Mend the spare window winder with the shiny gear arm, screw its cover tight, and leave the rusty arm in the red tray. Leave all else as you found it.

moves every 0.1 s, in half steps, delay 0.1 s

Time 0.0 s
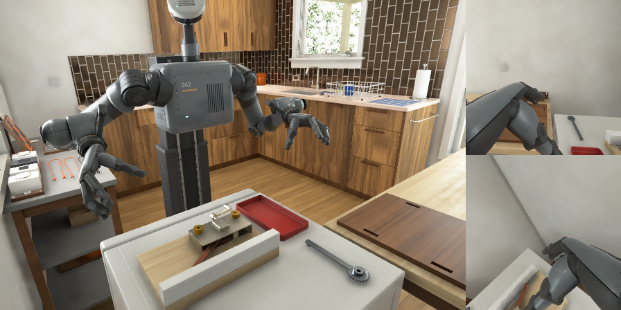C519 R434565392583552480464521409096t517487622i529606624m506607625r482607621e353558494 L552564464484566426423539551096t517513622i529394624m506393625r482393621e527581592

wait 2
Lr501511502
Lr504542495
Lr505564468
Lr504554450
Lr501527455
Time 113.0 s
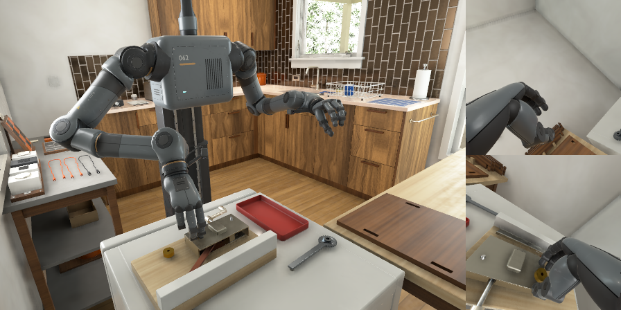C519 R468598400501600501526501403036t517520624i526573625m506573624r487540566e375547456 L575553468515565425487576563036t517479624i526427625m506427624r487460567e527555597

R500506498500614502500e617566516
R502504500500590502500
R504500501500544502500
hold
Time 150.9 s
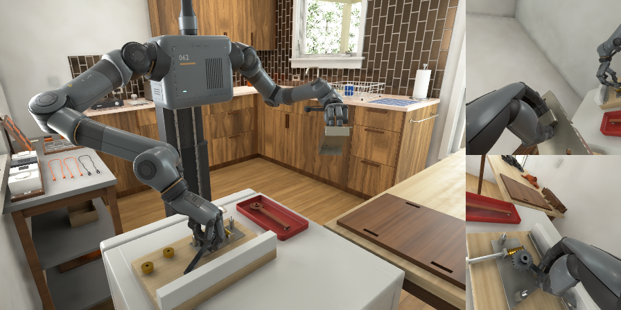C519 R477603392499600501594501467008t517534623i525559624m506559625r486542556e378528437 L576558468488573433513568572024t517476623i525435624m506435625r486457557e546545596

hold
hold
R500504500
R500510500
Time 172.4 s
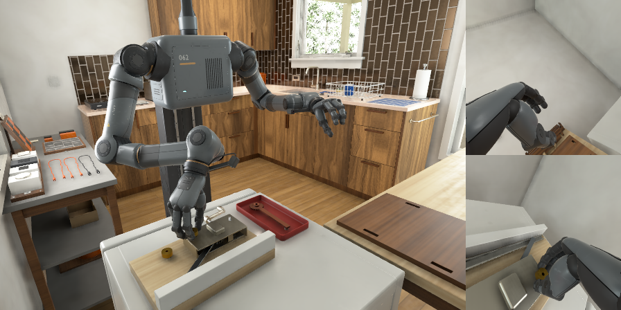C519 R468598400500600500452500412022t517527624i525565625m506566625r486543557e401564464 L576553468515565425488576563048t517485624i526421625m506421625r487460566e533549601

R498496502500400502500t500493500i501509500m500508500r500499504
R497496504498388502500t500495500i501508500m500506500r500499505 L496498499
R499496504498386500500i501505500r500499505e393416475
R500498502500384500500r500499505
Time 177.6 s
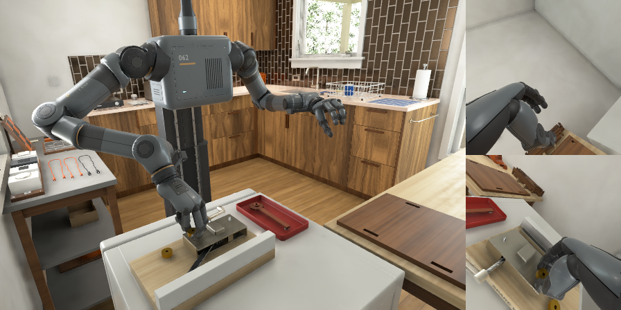C519 R468599400500600501559501419017t516530623i525562625m506564625r486543557e372545457 L576553468515565425488576564048t517485624i526421625m506421625r487460566e533549601

R500500500500608500500t502513496i499492497m500491496
R500500500500608500500t501509498i500494498m500493497e604572522
R500500502502610500500t501507499i500496499m500494498
R502500502502584502500t501506499m500495498
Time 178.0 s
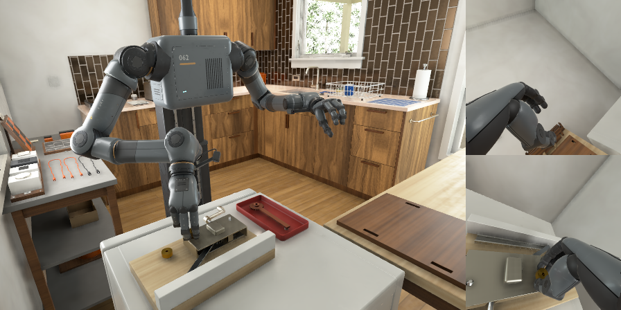C519 R468599400501600500482500402018t517528623i525562625m506563625r486543557e393562463 L576553468515565425488576563048t517485624i526421625m506421625r487460566e533549601

R501500504502540502500t501506499i500497499m500496498
R501500504t501504499r500499502
Rt501503499i500498499r500499503
Rt500504499i500497499r500499503
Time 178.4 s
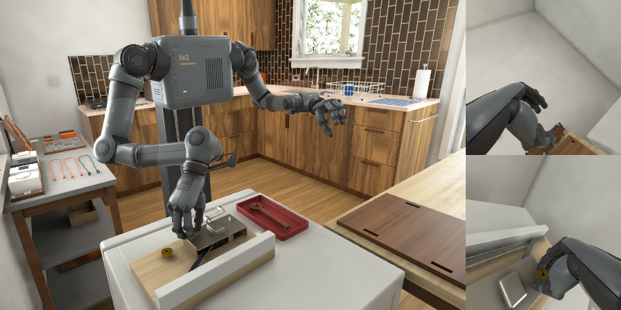C519 R468599400500600500456500410019t517528624i525563625m506564625r487542558e400564464 L576553468515565425488576563048t517485624i526421625m506421625r487460566e533549601

R501500504500500502500t500503500i500498500m500498500r500500501
R501500504500504500500t500501500i500499500m500500501r500501498
R502498502502506500500t500499500i500501500m500501500
R502498502502508500500t500498500i500501500m500501500
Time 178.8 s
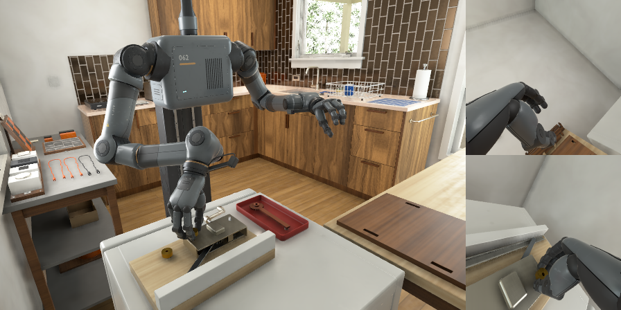C519 R468599400500600500454500411020t517528624i525563625m506565625r487542559e400564464 L576553468515565425488576563048t517485624i526421625m506421625r487460566e533549601

R500498502500482500500t500497500i500502500m500502499
R500496502500434502500t500497500i500503500m500502499e422472490
R497494504500398502500t500493500i501509499m500508499r500499503
R497496504500388500500t500495500m500507500r500499505
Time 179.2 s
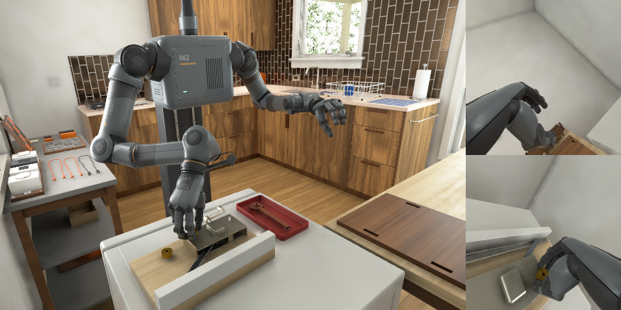C519 R468598400500600501472500404025t517525624i525566625m506567625r486543557e394562463 L576553468515565425488576563048t517485624i526421625m506421625r487460566e533549601

R499498504498388500500i501505500m500505500r500499505e395420474
R500498502498386500500m500501500r500499505
R500498502500388500500r500499504
R502496500500392500500r500499504
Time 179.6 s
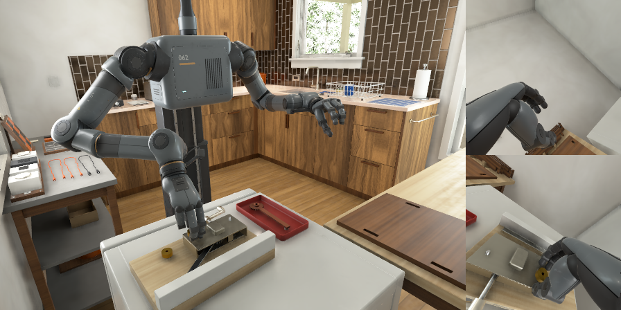C519 R467598401499600501552501415036t517520624i526573625m506573625r487541563e372546457 L575553468515565425488576563048t517485624i526421625m506421625r487460566e533549601

R500496498498400498500
R497498495500412498500
R495498493500420500500e520426443
R496498491498420502500
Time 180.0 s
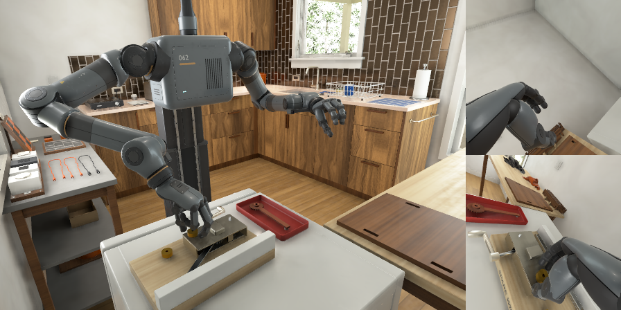C519 R467599401499600501596501472037t517520624i526573625m506573625r487540567e368522443 L575553468515565425488576563048t517485624i526421625m506421625r487460566e533549601

R499498496498416502500
R502498498500414500500
R502498498502404500500
R502498498502394502500
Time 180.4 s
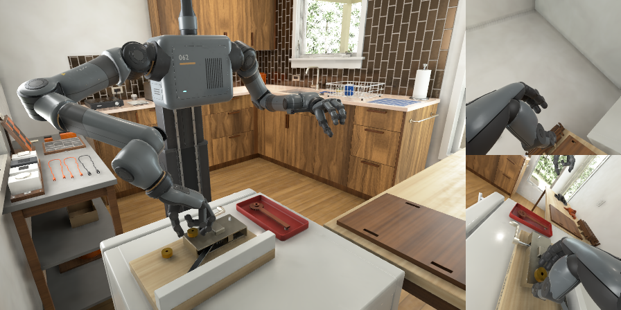C519 R467598400499600499594501533037t517520624i526573625m506573625r487540567e376520435 L576553468515565425488576563048t517485624i526421625m506421625r487460566e533549601

R502500500500388502500
R502500500500388502500
R502502500499386504500
R502502500499386504500
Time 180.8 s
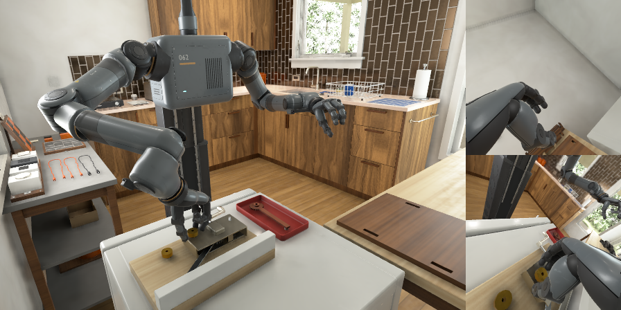C519 R467598400501600500531500595037t517520624i526573625m506573625r487540567e398526425 L576553468515565425488576564048t517485624i526421625m506421625r487460566e533549601

R502504502497386504500
R502502500498392502500e561486482
R500500500500428502500
hold
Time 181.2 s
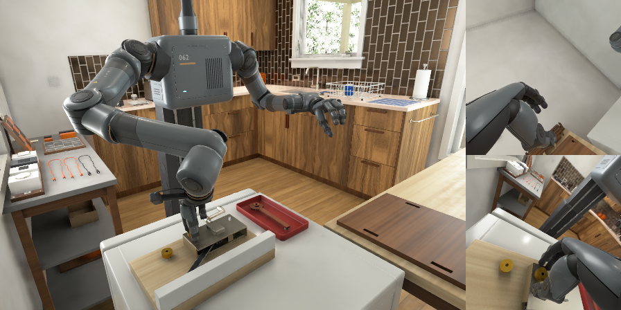C519 R468599400501600501454500589037t517520624i526573625m506573625r487540567e411525422 L576553468515565425488576563048t517485624i526421625m506421625r487460566e533549601

R500500502500496502500
hold
R500500500t500503500i500496500m500498500
R500500500500504500500t500506500i499493500m500492500
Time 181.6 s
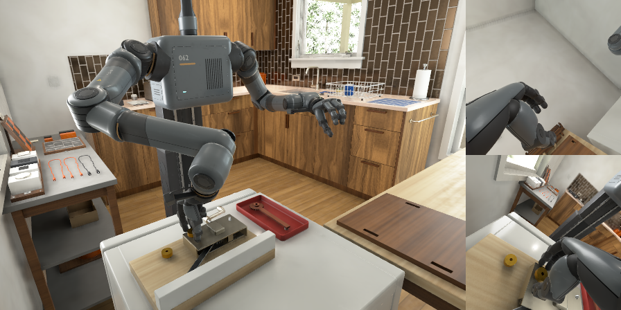C519 R467599400500600501450499586037t517520624i526573625m506573625r487540567e411525422 L575553468515565425488576563048t517485624i526421625m506421625r487460566e533549601

R500500500500506500500m500495500
R498500498500508500500t500505500i499493500m500495500
R498500498500508500500t500505500m500495500
R498500500500508500500
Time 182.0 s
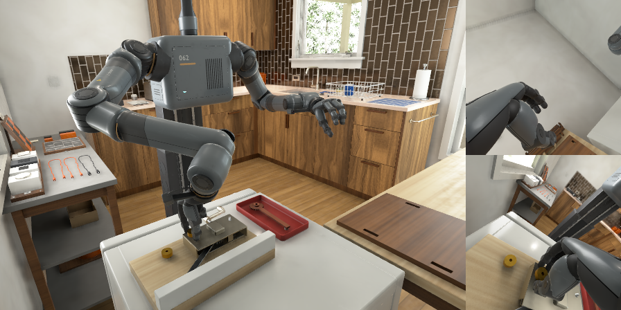C519 R467599400500600501454499589023t517526624i525565625m506567625r487540567e411525422 L576553468515565425488576563048t517485624i526421625m506421625r487460566e533549601

R498500500500508500500t500505499i500495499m500497499
R500500500500508500500t502522493i499487496m500492496r500500498
R500500500500514500500t503527489i499484494m500489494r500500497
R500500500500546500500t503521493i499488496m500492496
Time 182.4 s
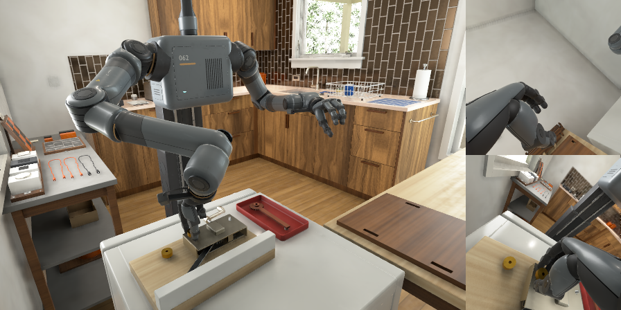C519 R467599400500600501459499591018t517529623i525563625m506564624r487540566e410525422 L576553468515565425488576563048t517485624i526421625m506421625r487460566e533549601

R500498500500582498500t502519494i499487496m500491497r500500497e454496507
R500498500500602498500r500500497
R500498498500608498500t503519494
R500498498500608498500i499488496r500500497
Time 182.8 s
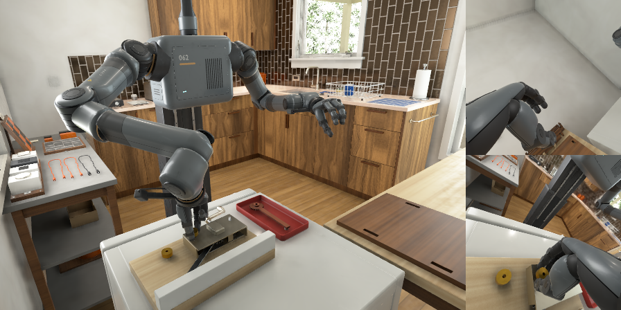C519 R467599400499600500519500598017t516529623i525563625m506564624r487540562e397525425 L575553468515565425488576563048t517485624i526421625m506421625r487460566e533549601

R500498498501606496500t503518495m500491497e412484531
R500496498501608496500t503515496i499489497m500493497r500500497
R500496498500606498500t502513496i499490497r500501497
R500496498500596498500t502511497i499491497m500495498
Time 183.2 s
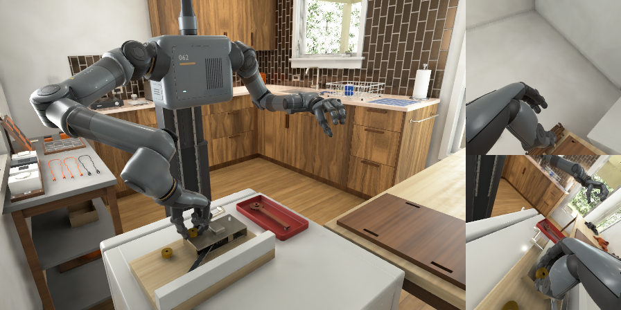C519 R467599400499600501578500563018t516529623i525563625m506564624r487540559e383522430 L576553468515565425488576563048t517485624i526421625m506421625r487460566e533549601

R500496498498586498500t502509498i499492498
R500496498498580498500r500501499
R502496502501576496500t502510497e463518539
R504496503501576496500t501510498r500501499e467564559
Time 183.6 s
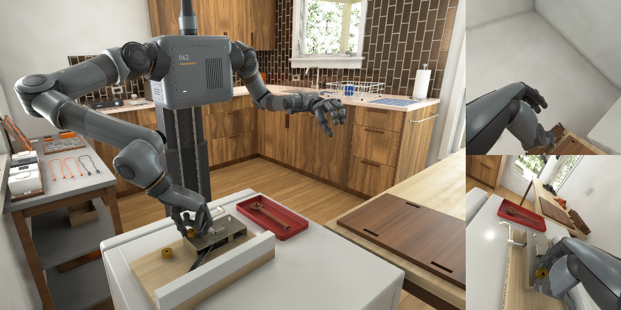C519 R467599400498600501600502493019t517528623i525563626m506564624r487542557e370518439 L576553468515565425488576563048t517485624i526421625m506421625r487460566e533549601

R504498503500584498500t501509498i499493498m500496499
R502498502500594500500t501508498i500494498r500501500
R502498502498600500500t502507498i500495498m500497499
R502498502498606500500t502506499m500497499r500500501
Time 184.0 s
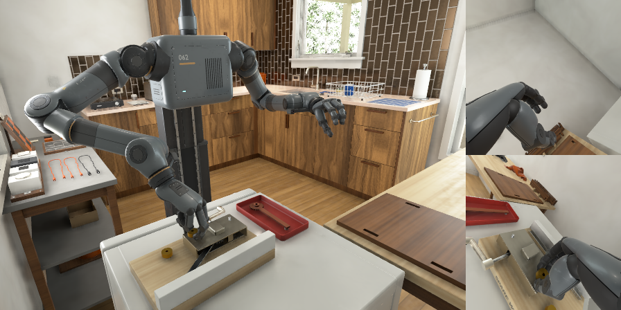C519 R468599400500600502575502434018t516529623i525562625m506565625r486543556e369539454 L575553468515565425488576564048t517485624i526421625m506421625r487460566e533549601

R500498500500608500500t502505499
R500500500500608500500t501508498i499494498m500494498r500499501e589588535
R500500500500608500500t501512497i499492498m500493497
R500500500500608502500
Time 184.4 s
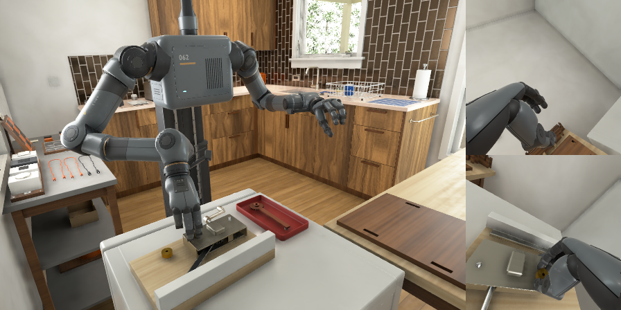C519 R468599400501600501515501401018t518529623i525562625m506565625r486542557e381555462 L576553468515565425488576564048t517485624i526421625m506421625r487460566e533549601

R500500502502590502500r500501499e600542509
R501500504502546502500
Rt501510498
R499500504t501509498m500494498
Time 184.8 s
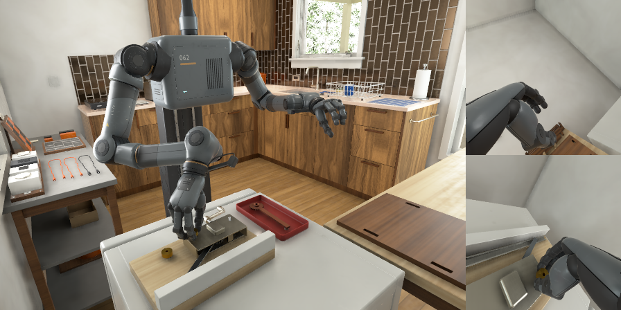C519 R468599400500600501456501410017t517529623i525562625m506565625r486543557e400564464 L576553468515565425487576564048t517485624i526421625m506421625r487460566e533549601

R499500504500498500500t501508498i499493498m500495498
Rt500505499i500496499m500497499
R499500504500502500500t500501500i500499500m500499500
R499500504500506500500t500499500i500501500m500501500
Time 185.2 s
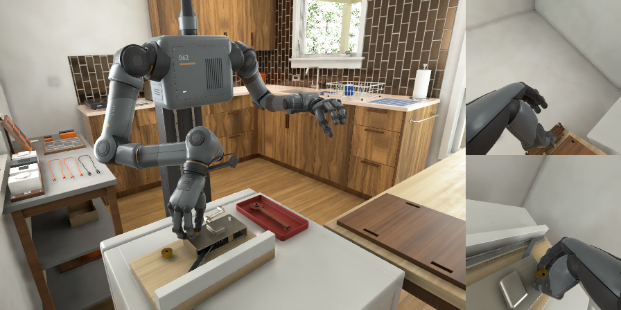C519 R468599400500600500455500411018t518529624i525562625m506565625r486543556e400564464 L576553468515565425488576563048t517485624i526421625m506421625r487460566e533549601

R500498502502506500500t500498500i500502500m500502500
R500498502502484500500t500498500i500502500m500502500
R500496502500438502500t500497500i500502500m500502500
R499496504500402502500t500493500i501510500m500507500r500499503e391452485
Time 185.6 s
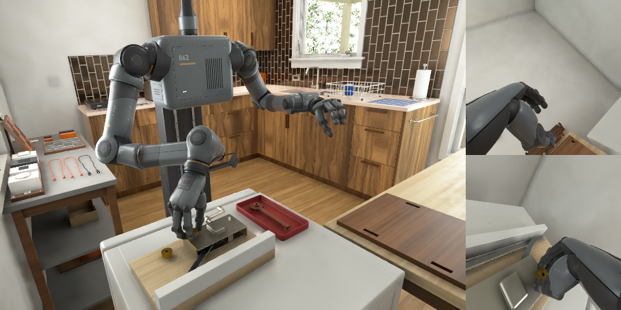C519 R468599400500600501462501408023t517527624i525565626m506567625r486543556e395563464 L576553468515565425488576563048t517485624i526421625m506421625r487460566e533549601

R497496504500388500500i501508499m500506500r500499505
R497498504500386500500r500499505
R500498502498386500500r500499505
R502498502498388500500r500499505e428392446
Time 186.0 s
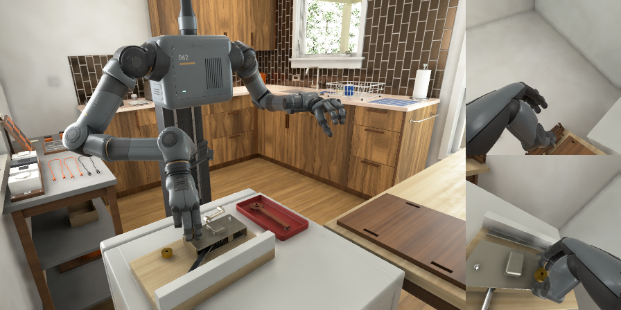C519 R467599400499600501541501409036t517521624i526573625m506573625r487542561e373547458 L575553468515565425488576563048t517485624i526421625m506421625r487460566e533549601

R504496503500392500500r500499504
R500496500500400498500t499500500r500499503
R497498495500410498500
R497498493500420500500e520430443
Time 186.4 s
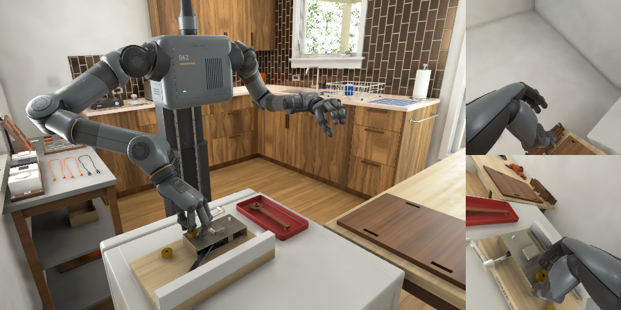C519 R468599401499600500590501456037t517520624i526573625m506574625r487541566e367528446 L576553468515565425488576563048t517485624i526421625m506421625r487460566e533549601

R497498493498420500500
R498498498498416500500
R500498498500414500500
R502498498502404502500
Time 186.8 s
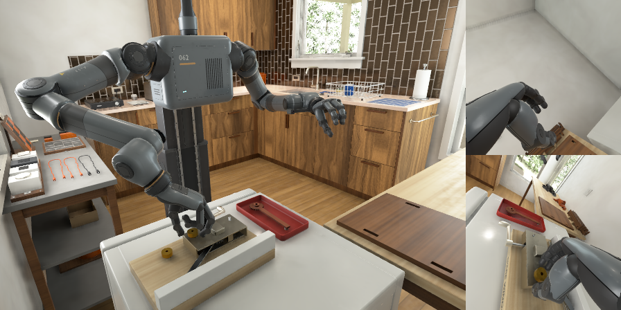C519 R467599400499600499597501524037t516520624i526573625m506574625r487540566e375520435 L576553468515565425488576563048t517485624i526421625m506421625r487460566e533549601

R502500500500396502500
R502500500500388502500
R502500500500386502500
R502500500500386502500
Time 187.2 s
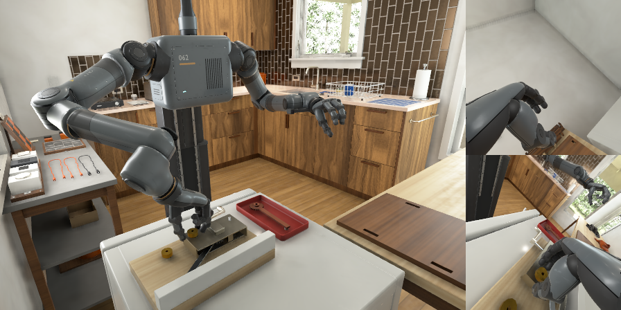C519 R467598400500600500561500579037t516520624i526573625m506574625r487540566e388525429 L575553468515565425488576564048t517485624i526421625m506421625r487460566e533549601

R502502500500386502500
R502504500499386504500e582494478
R502504500497390504500
R500500500498424502500e539486488
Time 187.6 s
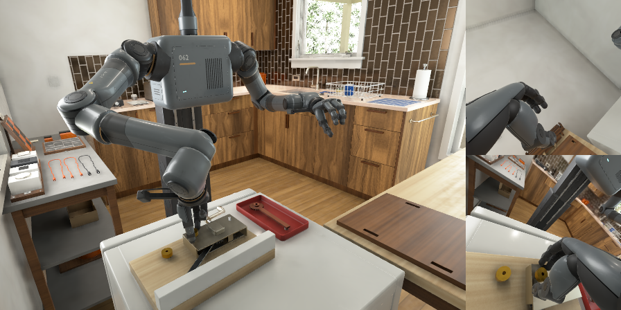C519 R467599400501600501481499598037t516520624i526573625m506574625r487540566e406526423 L576553468515565425488576563048t517485624i526421625m506421625r487460566e533549601

R500500502500470502500
hold
hold
hold
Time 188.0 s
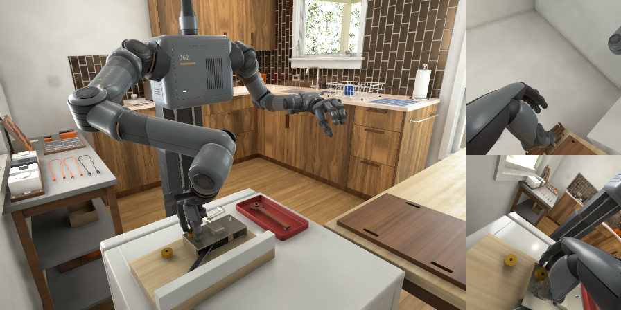C519 R467599400500600501450499587037t516520624i526573625m506573625r487540566e411524422 L576553468515565425488576563048t517485624i526421625m506421625r487460566e533549601

hold
R502500500500502500500t500505500i500496500m500495500
R500500498500506500500i499490500m500494500
R498500498500508500500t500505500i500495500
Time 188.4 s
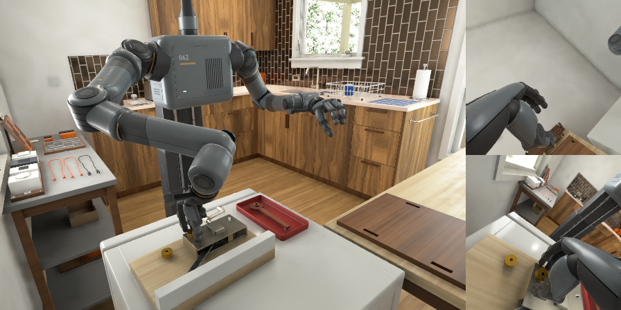C519 R467599400500600501451499587035t516521624i526573625m506573625r487540566e411524422 L576553468515565425488576563048t517485624i526421625m506421625r487460566e533549601

R498500498500508500500t500505500i499495500m500494500
R500500500500508500500t500504500i500497500m500495500
R500500500500508500500t500504500
R500500500500508500500t501508498i500496499m500495498
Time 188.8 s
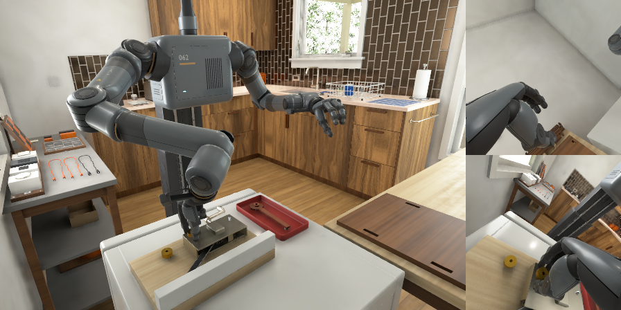C519 R467599400499600501457499590021t517527624i525565625m506565625r487540566e411525422 L576553468515565425488576563048t517485624i526421625m506421625r487460566e533549601

R500500500500516500500t503527490i499487495m500487493r500500498
R500500500500550498500t505539481i498480492m500480490r500500497
R500498500500586498500t504532486i499485494m500484492
R500498500500604498500t503523491i499489496m500488494r500500497e432496512
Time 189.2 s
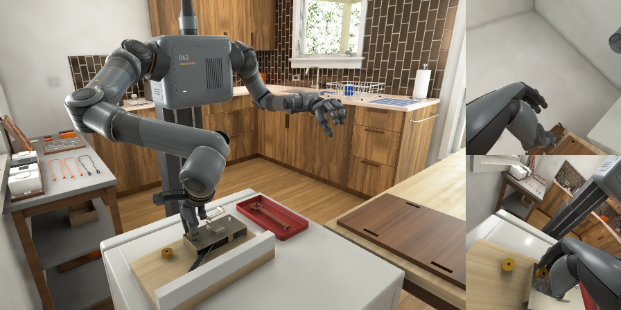C519 R467599400499600500474499596017t517530623i525563624m506564624r487540565e408525422 L576553468515565425488576563048t517485624i526421625m506421625r487460566e533549601

R500496500500608498500t502519493i499490497m500489495r500500497
R500496498500606498500
R500496498500606498500t502520493r500500497
R500496498501608496500t502521492i499489496m500488495e413476535
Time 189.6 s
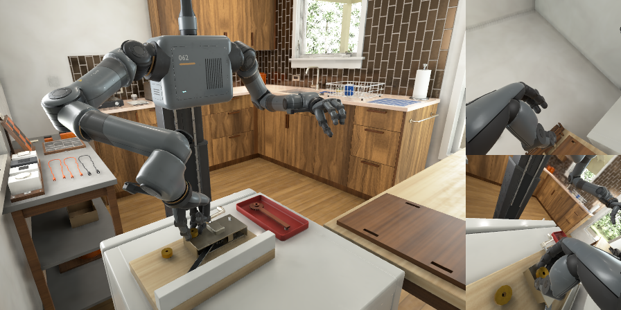C519 R467599400499600500549500587017t517530623i525564624m506565624r487540561e392524427 L575553468515565425488576563048t517485624i526421625m506421625r487460566e533549601

R502496498501606496500
R502494498500594498500t502520493r500501498
R502494500500582498500t503523491i499488496m500487494r500501498
R502494500498578498500t503526490i499486496m500485494
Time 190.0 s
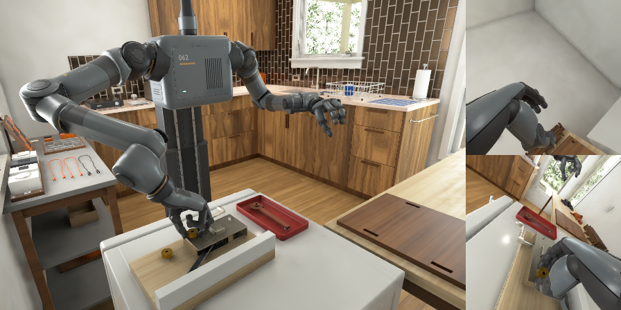C519 R467600400498600501598501521017t516530623i525564624m506565624r487541559e374517435 L575553468515565425488576563048t517485624i526421625m506421625r487460566e533549601

R505494505501578496500t504528489i499485495m500483493r500501499e460522543
R505494505501578496500r500501499e469572561
R503494505500584498500t504527490i499487496m500485494
R503496505500594498500t504523492i499489496m500487494r500501499
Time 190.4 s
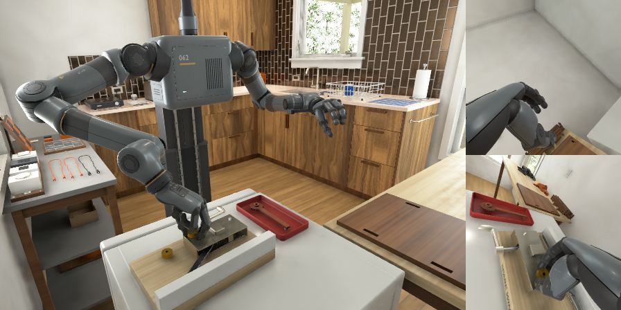C519 R467600400499600501596501470017t516530623i525562624m506564625r487542557e368523443 L576553468515565425488576564048t517485624i526421625m506421625r487460566e533549601

R504496503500602498500t503518495i499491498m500489496
R502496502500606500500t503514496i499493498m500491496
R502496502500608500500t502512497i500494498m500492497
R502498502500608500500t502508498i500495498m500493497
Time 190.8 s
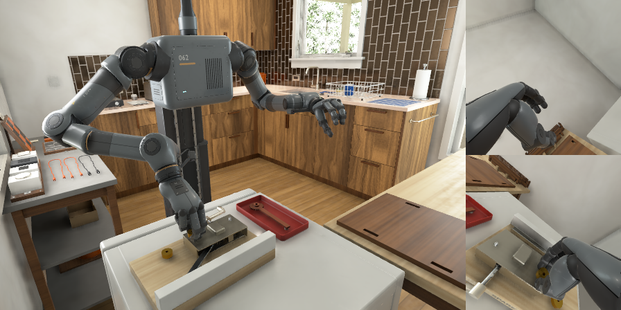C519 R468600400500600501542501409018t516530623i525563625m506565625r486543556e377551460 L576553468515565425488576564048t517485624i526421625m506421625r487460566e533549601

R502500502502610500500t501507499i500496499m500494498e605574524
R500500502502608500500t502509498m500493497
R502500502502584502500t502514496i499493498m500491496
R501500504502542502500t502514496m500492497
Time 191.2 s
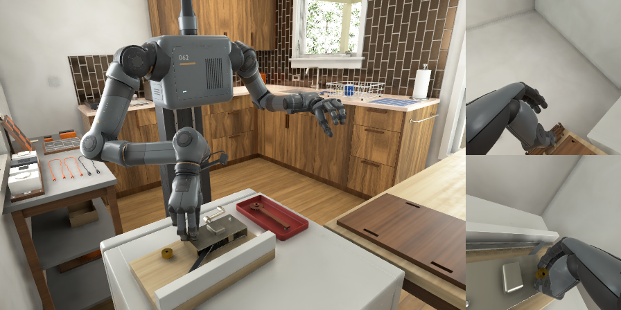C519 R468599400501600500466501406019t517529624i525564625m506564625r486543556e398564465 L576553468515565425488576564048t517485624i526421625m506421625r487460566e533549601

R501500504502512502500t501512497i500494498
Rt501509498i500495499m500493498
Rt501507498i500496499m500494498
Rt500504499i500498499m500497499
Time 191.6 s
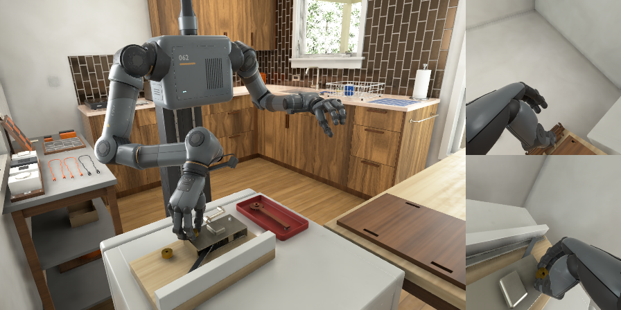C519 R468599400500600500456500410018t517529623i525563625m506565625r486543556e400564465 L575553468515565425488576563048t517485624i526421625m506421625r487460566e533549601

R499500504502504500500t500501500i500499500m500499500
R499498504502508500500t500499500i500501500m500501500
R499496504500508500500t500498500i500501500m500501500
R499496504500482502500i500502499m500502499
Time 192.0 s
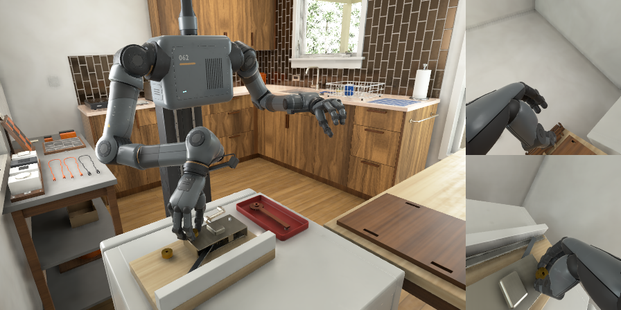C519 R468599400500600501453501411021t516528624i525565625m506566626r486543556e401565465 L576553468515565425488576563048t517485624i526421625m506421625r487460566e533549601

R500496502500434502500t500497500i500502500m500502499e425472488
R498496502500400502500t500493500i501508500m500507499r500499504
R497496504500388500500r500499505
R497498504500388500500i500505500m500504500r500499505e393420474
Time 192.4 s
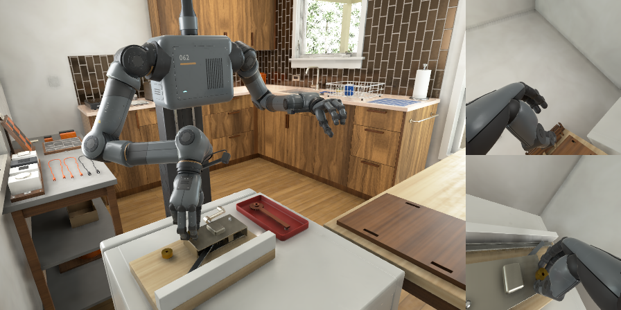C519 R468598400499600501503501400031t516524624i526570625m506571625r487542558e383556462 L576553468515565425488576563048t517485624i526421625m506421625r487460566e533549601

R500498502498388500500r500499505
R500498502500390500500r500499505
R500498500500392500500r500499504
R500498498500400498500r500499503
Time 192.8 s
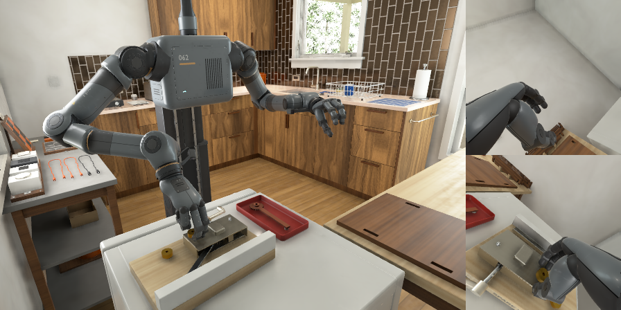C519 R468599401499600501569501427036t516521624i526574625m506573625r487541564e370540455 L575553468515565425488576563048t517485624i526421625m506421625r487460566e533549601

R497498495500412498500
R496496491498420500500
R495498493498420502500e532466456
R499498496500418502500
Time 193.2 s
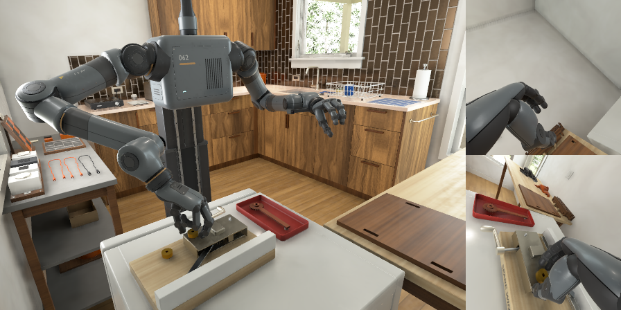C519 R467599400499600500600501494036t516520624i526573625m506573625r487540567e371518438 L576553468515565425488576563048t517485624i526421625m506421625r487460566e533549601

R502498498502414500500
R502498498502404500500
R502500498500394500500
R502500500500388502500
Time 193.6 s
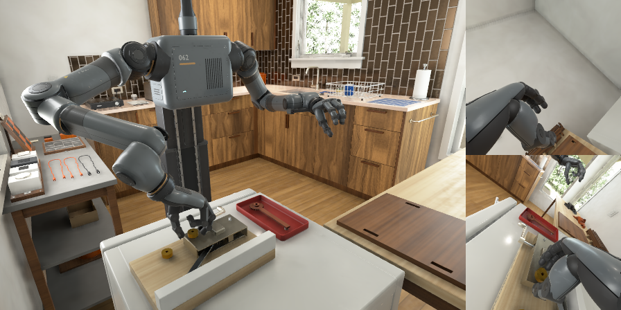C519 R467598400499600500586501550036t516520624i526573625m506573625r487540567e379522433 L575553468515565425488576563048t517485624i526421625m506421625r487460566e533549601

R502500500500386502500
R502500500500386502500
R502502500499386504500e592500472
R502504500499386504500
